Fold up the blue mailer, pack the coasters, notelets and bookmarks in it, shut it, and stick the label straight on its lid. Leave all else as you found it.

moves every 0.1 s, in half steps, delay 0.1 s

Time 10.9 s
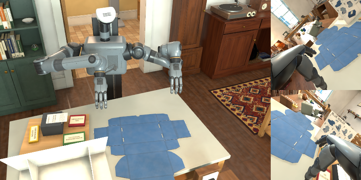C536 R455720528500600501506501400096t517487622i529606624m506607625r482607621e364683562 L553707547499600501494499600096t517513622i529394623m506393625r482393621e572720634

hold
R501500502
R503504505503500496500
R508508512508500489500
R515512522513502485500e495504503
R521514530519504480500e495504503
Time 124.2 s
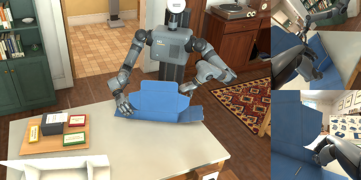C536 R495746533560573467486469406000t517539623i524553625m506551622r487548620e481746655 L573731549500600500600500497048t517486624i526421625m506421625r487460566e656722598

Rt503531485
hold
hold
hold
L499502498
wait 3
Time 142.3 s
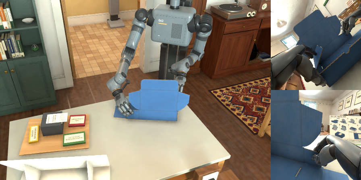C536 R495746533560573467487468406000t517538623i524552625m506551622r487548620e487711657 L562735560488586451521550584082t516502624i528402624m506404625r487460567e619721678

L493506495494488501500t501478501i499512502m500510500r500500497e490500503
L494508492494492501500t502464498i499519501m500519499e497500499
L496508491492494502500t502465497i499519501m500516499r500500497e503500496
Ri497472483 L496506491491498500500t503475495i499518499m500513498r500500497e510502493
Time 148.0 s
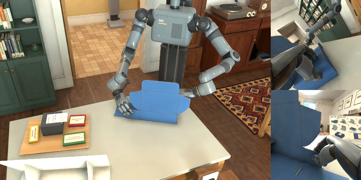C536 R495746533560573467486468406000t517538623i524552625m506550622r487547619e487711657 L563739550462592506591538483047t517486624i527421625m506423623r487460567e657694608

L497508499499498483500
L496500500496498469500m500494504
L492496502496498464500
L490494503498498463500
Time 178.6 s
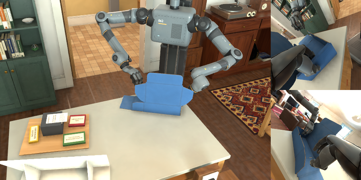C536 R501734591528590467565457437031t516523624i526571625m506571624r485571621e439653688 L572747557500600500593500463002t518463623i524442624m506446623r486458557e658688604

R441552548506470504500e502460468
R445558551508466503500e502486468
R453560549508464503500
R464558541509464505500
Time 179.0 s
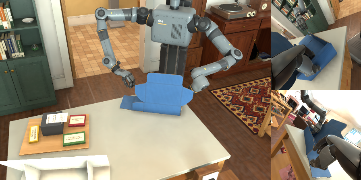C536 R489745602533592477579460453031t516523624i526571625m506571624r485571621e440649682 L572747557500600500593500463002t518463623i524442624m506446623r486458557e658688604

R476548529508468503500
R489528514505482502500
Lt504465482
hold
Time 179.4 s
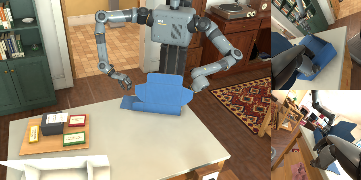C536 R486751606535593485585462464031t516523624i526571625m506571624r485571621e440651677 L572747557500600500593500463002t518463623i524442624m506446623r486458557e658688604

hold
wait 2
R503502501
R504502500
R502500499
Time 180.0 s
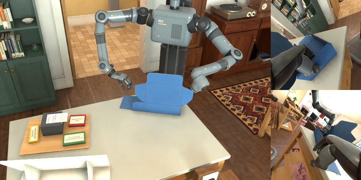C536 R486751607534593485585463463031t516523624i526571625m506571624r485571621e440651677 L572747557500600500593500463002t518463623i524442624m506446623r486458557e658688604

hold
hold
L502502499500504500500
L501498497500510500500
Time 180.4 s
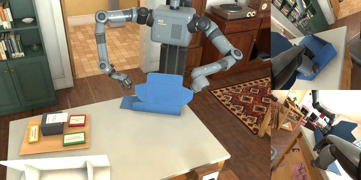C536 R486751606534593485585463463031t516523624i526571625m506571624r485571621e440651677 L572747557500600500593500462002t518463623i524442624m506446623r486458557e658688604

L500498496502514499500
L497498495502516499500
L496498495500516500500
L495500498500514500500t503465482i498520490
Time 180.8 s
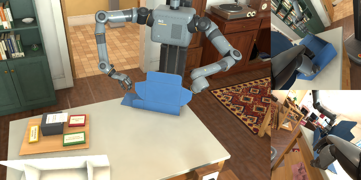C536 R486751606534593485585463463031t516523624i526571625m506571624r485571621e440651677 L572747556500600500588500452002t518463623i524442624m506446623r486458557e655688601

L496504497500514500500
L499508498500512500500
hold
hold
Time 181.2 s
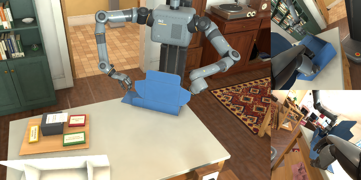C536 R486751607534593485585463464031t516523624i526571625m506571624r485571621e440651677 L571747556500600500584500446002t517463623i524442624m506446623r486458557e653688600

hold
Rt505502500i500504500m500501500
Rt528514498i502522500m500513503r500505501
Rt548534486i504545492m500540502r498522502
Rt547552470i507562476m500559493r496546496
Rt522561457i505545477m500561479r495557484
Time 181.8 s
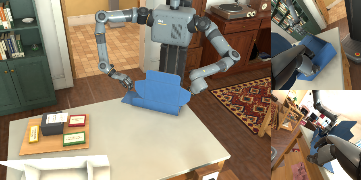C536 R486751607534593485585463463041t555543618i529603622m506597629r484585623e440651677 L571747556500600500584500446002t517463623i524442624m506446623r486458557e653688600

Rt496549463i503527479r495549476
Ri501510490
Rt490511493i501506494m500509491r499511489
Rt496504498m500506494r500504495
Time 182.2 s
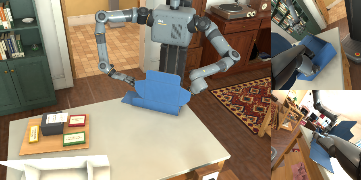C536 R486751606534593485585463463028t562600576i533642597m506647607r478642600e440651677 L571747556500600500584500446002t517463623i524442624m506446623r486458557e653688600

R512518488500496500500t496503498m500505495 L500510500
R534548468500492500500 L500518500
R554558459500490500500 L500520500
R567544464t499501500i500500499
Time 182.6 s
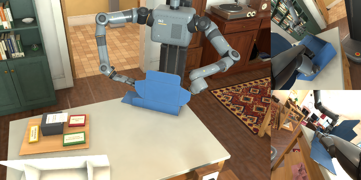C536 R491758603535593487587462467029t560603574i533643596m506652602r478644597e443658668 L571747556500600499584500446002t517463623i524442624m506446623r486458557e653688600

R558526463t499501500 L502520499t505464481i499518492m500514492
R539514457i500499500
R516506446500500500500t500500501i500500501
R497502437t499500500
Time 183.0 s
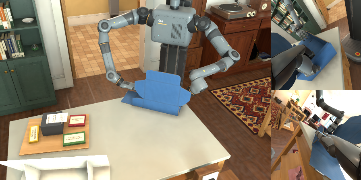C536 R502763594535593487587462469028t559603574i533642596m506652602r478644597e446664660 L571748556500600499584500446002t518463623i524442624m506446623r486458557e653688600

R494502432
R509502431t497501500i500500499
R531502439t494503500i500502498e530510457
R547502449t497502500i500501499e529508459
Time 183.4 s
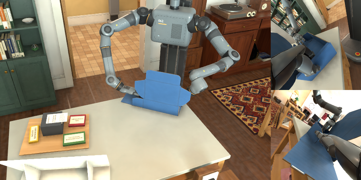C536 R503763580536593487587462469029t561602574i533642598m506652602r478644597e453667650 L571748556500600499584500446002t518463623i524442624m506446623r486458557e653688600

R556502464t495502500
R562500481t498501500i500502497
R558500497
R551500509t497501500
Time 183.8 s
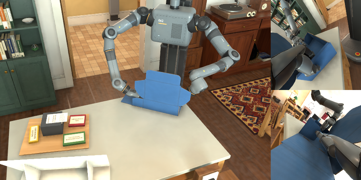C536 R516763574535593488587462469028t560603574i533643596m506652602r478644597e456669646 L571748556500600499584500446002t518463623i524442624m506446623r486458557e653688600

R536502511t498500500
R516502506t498500500i500502498
Rt499500500
Ri500502497
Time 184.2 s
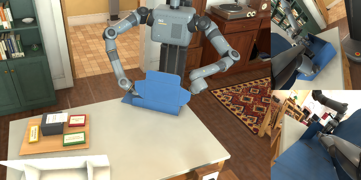C536 R522763576535593487587463469028t556604574i533644596m506652602r478644597e456669646 L571748556500600499584500446002t518463623i524442624m506446623r486458557e653688600

Rt501499500
Ri500499500
Ri500499502
R498502496t505499500
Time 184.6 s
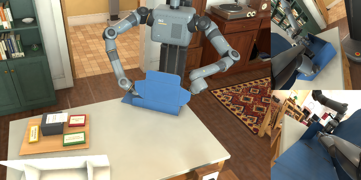C536 R522763576535593487587462469028t556603574i533644595m506652602r478644597e456669646 L571748556500600499584500446002t518463623i524442624m506446623r486458557e653688600

R497504495i500499501
Rt500501501i500500499
R501502497i500501498
Ri500501498
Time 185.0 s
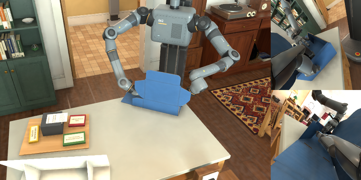C536 R522763576535593487587462469027t559603574i533641599m506652602r478644597e456669646 L571748556500600499584500446002t518463623i524442624m506446623r486458557e653688600

Rt499500500i500502497
R508502503500498500500t499500500
R515502508i500503497
hold
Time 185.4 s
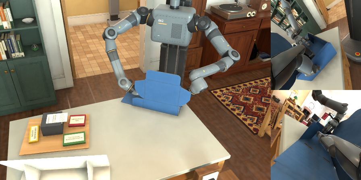C536 R523763577536593488588462470027t556603574i533641599m506652602r478644597e456669646 L571748556500600499584500446002t518463623i524442624m506446623r486458557e653688600

R500496500t499501500i500503497
R489470496t501500499i500502497
R476444496
R459438502t502500499
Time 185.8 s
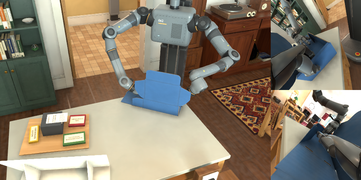C536 R522758577535593487588462470027t556604574i533643597m506652602r478644597e453664648 L571748556500600499584500446002t518463623i525442624m506446623r486458557e653688600

R446448512500502500500i500501498
R428466526500506500500t501500500i500501498
R415484536502506499500i500501498e470468552
R411496540502506499500t501499501e475474550
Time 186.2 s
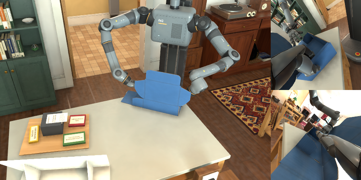C536 R508748582535593486587463467027t558604573i533641599m506652602r478644597e446655658 L571748556500600499584500446002t518463623i525442624m506446623r486458557e653688600

R410500539502506499500e480480545
R409508532502506499500
R408512522500506500500t499500500
R413520499501508502500
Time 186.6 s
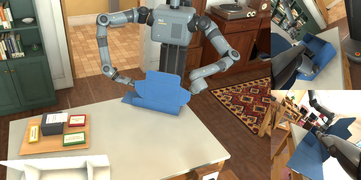C536 R489748591535592484585462463027t559603574i533640600m506652602r478644597e443653667 L571748556500600499584500445002t518463623i525442624m506446623r486458557e653688600

R423526473503510501500
R439532451502510499500
R452534437500512500500
R464538429501512502500
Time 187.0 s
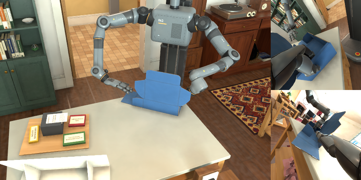C536 R473754584534592482582462457027t558603574i533640600m506652602r478644597e445660661 L571748556500600499584500445002t518463623i525442624m506446623r486458557e653688600

R475538425501510502500
R501534433500510500500
R530528446500508500500
R550522465
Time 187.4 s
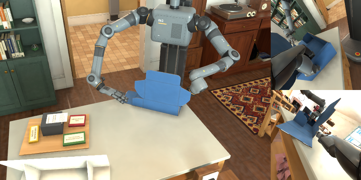C536 R470761570533592480578462451027t558603574i533640600m506652602r478644597e453671652 L571748556500600499584500445002t518463623i525442624m506446623r486458557e653688600

R560516487499502503500e501494493
R551510518499500503500
R539504544500496500500
R534502557500492500500i500502497
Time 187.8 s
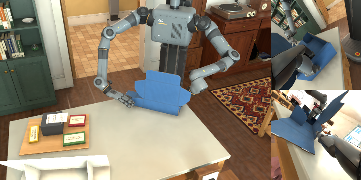C536 R482764570531593480578463450027t558603574i533640600m506652602r478644597e451668654 L571748556500600499584500445002t518463623i525442624m506446623r486458557e653688600

R534502557500492500500
R540502552500490500500i500503496
R547504546500488500500
R554506539500490500500i501504495
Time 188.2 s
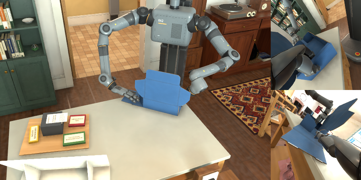C536 R490763583532593482581463456027t558603574i533640600m506652602r478644597e447665661 L571748556500600499584500445002t518463623i524442624m506446623r486458557e653688600

R560508529502492499500i501504494
R564508514502492499500i500503496
R564506498500494500500
R555504476i500502498
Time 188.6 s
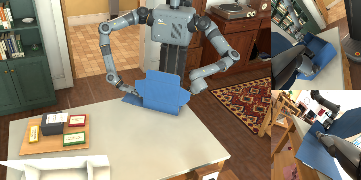C536 R503765589534593484584463460027t558603574i533641599m506652602r478644597e447667661 L571748556500600499584500445002t518463623i524442624m506446623r486458557e653688600

R544502457m500501500e521510461
R529500449i500502497e523504456
R517502452i500502497r500500501
R509502472i500503496
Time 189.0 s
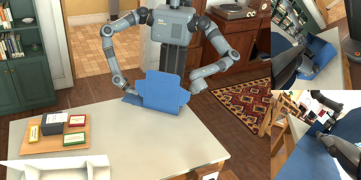C536 R512765579534593484584463461028t558603574i533641598m506653601r478644597e452669652 L571748556500600499584500445002t518463623i524442624m506446623r486458557e653688600

Ri500502497r500501500
R498502496t499501500r500501499
Rt500501500i500502497r500502498
Ri500502498r500500499
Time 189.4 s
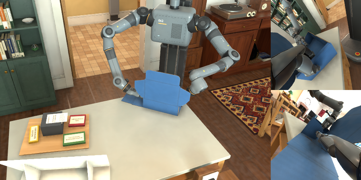C536 R513765578534593484584463461028t558603574i533641599m506653602r478644598e452669652 L571748556500600499584500445002t518463623i524442624m506446623r486458557e653688600

R499496498r500501499
R494472505i500502497r500500499 L503518501502502499500
R487446515500502500500i500502497r500502497 L503516501
R478436524500504500500i500500499
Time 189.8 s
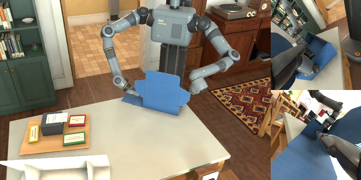C536 R512760579533593484584463461028t558603574i533643596m506653602r478644598e449664655 L571748556500600499583500444002t518463623i525442624m506446623r486458557e653688600

R469440533502506499500i500499501r500501498
R454454544502510499500
R441472557501514497500r500500501
R433484563501514497500 L501516502501500497500
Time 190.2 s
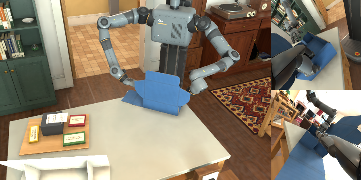C536 R503748588532593481581463455028t558603574i533643596m506653602r478645596e442654669 L571747556499600499583500444002t518463623i525442624m506446623r486458557e653688599

R429492565500512500500r500499501
R428500563500510500500r500499500
R429506560502510499500
R426512558502512499500r500501500
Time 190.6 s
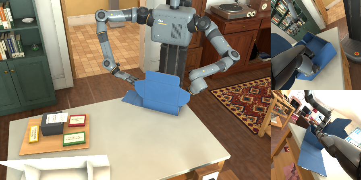C536 R487746603531593478577462448028t558603574i533643597m506653602r478644597e439649686 L571747556500600499583499444002t518463623i525442624m506446623r486458557e653688599

R423520552502512499500e500484538
R424536541
R426548531
R427560524
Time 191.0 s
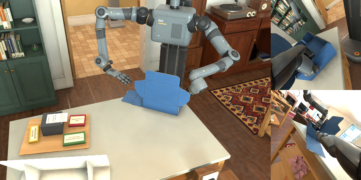C536 R471752614530592476573462443028t558603574i533643597m506653602r478645597e439650690 L571747556500600499583499444002t518463623i524442624m506446623r486458557e652688599

R433558518r500500499
R462538509
R487514502r500499500
Rr500500501
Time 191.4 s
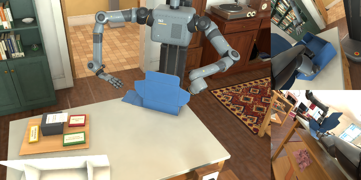C536 R460762617530592477573462443028t558603574i533643597m506653602r478644597e439655688 L571747556500600499583499444002t518463623i524442624m506446623r486458557e653688599

hold
hold
Rr500500499
R506510504500502500500r500502498
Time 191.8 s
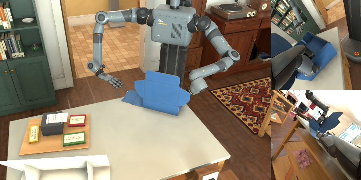C536 R460762618530593477573462443028t558603574i533643597m506653602r478644597e439655688 L571747556500600499583499444002t518463623i524442624m506446623r486458557e653688599

R518528514500506500500
R526542521500508500500r500501498
R525548519500508500500r500502498
R523548511
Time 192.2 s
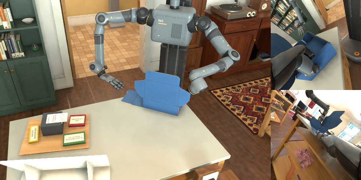C536 R464768621529593475570462440028t558603574i533643597m506653602r478644598e440659689 L571747556500600499583499444002t518463623i525442624m506446623r486458557e653688599

R524550500500502500500r500501498
R528540489r500502498 L501516502500500496500
R536522483 L499514503498500486500
R542506482r500501498 L497514504495500480500
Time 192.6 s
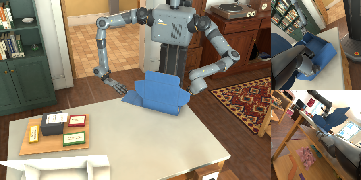C536 R470777621529592475569462439028t558603574i533643597m506653602r478644598e441666687 L571747556503600498583497444002t518463623i525442624m506446623r486458557e652688599

R544498481r500502498e500500491 L495514504492500479500
R536488483 L495514504492500479500
R520474482r500501498 L495514503495500480500
R507466483r500502498 L496514502498500486500i499516493m500513493
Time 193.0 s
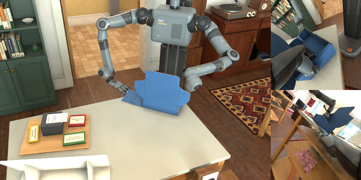C536 R478776617528593475569462439028t558603574i533643597m506653602r478644597e441665686 L571748556517598493581482445003t518464623i524443623m506446622r486458557e649686596

R504462485
R504456480r500501498 L499512503
R505444473500500500500r500502498
R511432464i500501499
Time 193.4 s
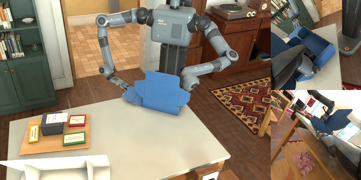C536 R479766613528593475569462439028t558603574i533642597m506653602r478643599e440658688 L570748556521598492581478445003t518465624i524444623m506446622r486458557e649686596

R520424455m500500499r500501498
R532426451m500497502r500502498
R543434451m500502497
R548450453500496500500r500502497
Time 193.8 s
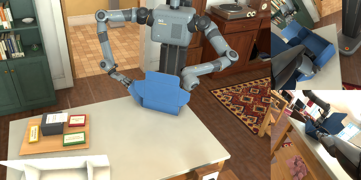C536 R485750604528593475570463439026t558603574i533642597m506650604r478643599e439651687 L570748556521598492581478445003t518465624i524444623m506446622r486458557e649686596

R549466454500494500500m500502497r500502498
R537480467m500502498
R516492483499498498500r500501498
Rr500502498
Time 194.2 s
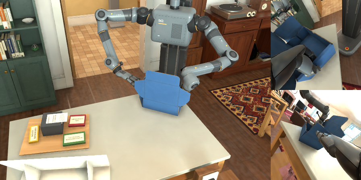C536 R494743596528593476571463441028t558603574i533643596m506653602r478644598e440650682 L570748556520598492581478445003t518465624i524444623m506446622r486458557e649686596

hold
Rr500501498
Rr500502498
hold
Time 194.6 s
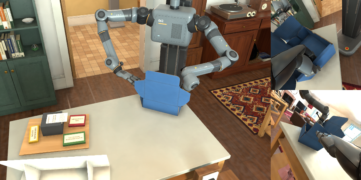C536 R494743596529593476571462441028t558603574i533643596m506653601r478643599e440651682 L570748556521598492581478445003t518465624i524444623m506446622r486458557e649686596

R498500501r500501498
Rr500502498 Lt503461480i499515494m500512494
hold
Rr500501498
